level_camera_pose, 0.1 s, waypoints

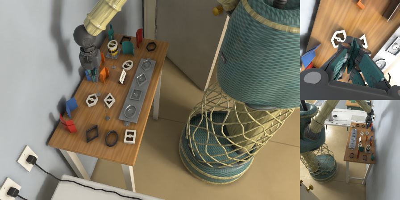R -245 821 747, 0 100 0, 100 0 -3, 2. Base. Camera 1811, 1 80 60, 100 -1 0
R439705437500600500600500497002 B500500500

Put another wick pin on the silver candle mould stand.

R458705427500600500600500497000
